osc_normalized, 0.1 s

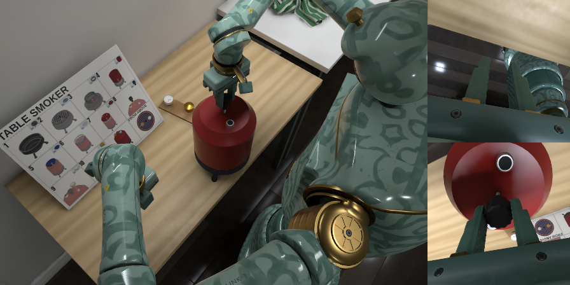R 380 -27 1133, 0 0 -100, 35 94 0, 30. L 424 312 1073, -1 1 -100, -12 -99 -1, 22. Base. Camera 150 464 1812, 24 -45 -86, -88 -48 1

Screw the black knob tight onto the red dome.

[0.000, 0.002, -0.031, 0.000, 0.000, 0.000, 1.00, 0.000, 0.000, 0.000, 0.000, 0.000, 0.000, 0.60, 0.000, 0.000, 0.000]
